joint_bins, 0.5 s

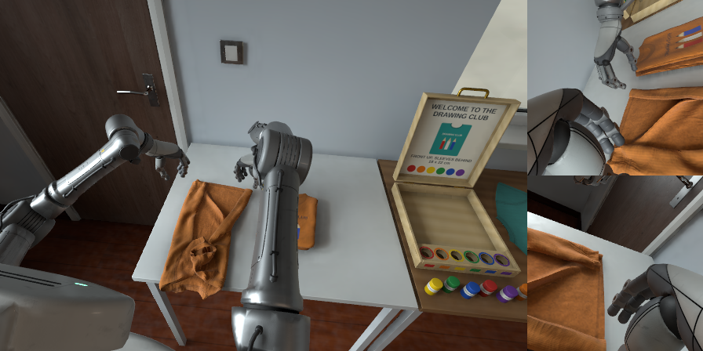R joints 109 22 -148 54 -154 -37 -75, 780 -92 86, 0 0 -100, 50 87 0, 49, tips 13 19 134, 25 83 135, 6 83 135, -11 84 131. L joints 53 41 -31 102 68 -81 1, 695 146 164, 0 0 -100, -60 80 0, 32, tips 15 -26 134, 25 -75 136, 6 -75 135, -11 -75 132. Torso joints 634. Base. Camera 25 -223 863, 71 7 -70, 13 -99 4

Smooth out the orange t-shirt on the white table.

109 121 132 111 126 131 125 120 128 128 128 128 128 128 128 128 128 128 128 128 128 128 128 128 128 128 128 80 128 128 128 128 128 128 128 128 128 128 128 128 128 128 128 128
